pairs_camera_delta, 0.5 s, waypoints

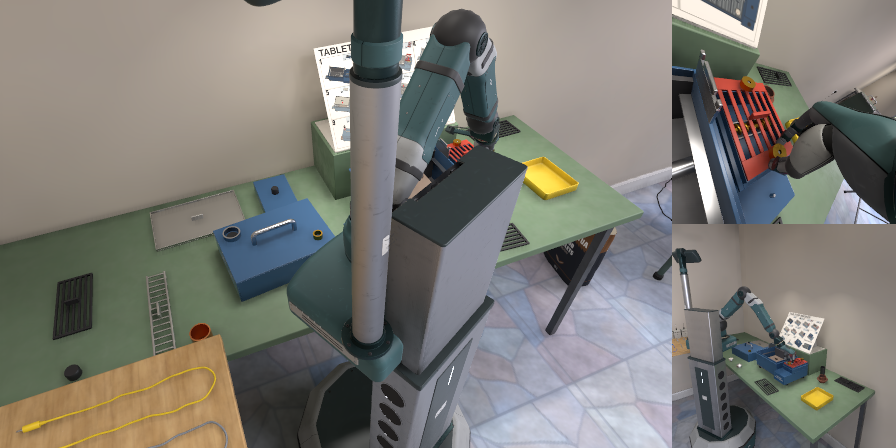R 437 -186 1337, 5 73 69, 59 -58 56, 10, tips 13 28 125, 18 62 126, 7 45 70. Base. Camera 960, -3 -72 -69

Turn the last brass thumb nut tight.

position x=+0 y=+0 z=-1 rotation rx=-0.1 ry=+0.1 rz=+0.0 grip=+7 thumb thumb_x=-3 thumb_y=-3 thumb_z=-1 index index_x=+3 index_y=+4 index_z=-1 middle middle_x=+0 middle_y=+0 middle_z=-1
